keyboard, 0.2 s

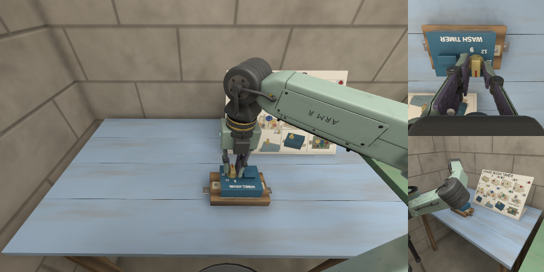R 80 371 299, 0 100 0, -100 0 1, 21. Base. Camera 478, 0 65 76, 100 0 0

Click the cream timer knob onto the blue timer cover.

> r23 z39
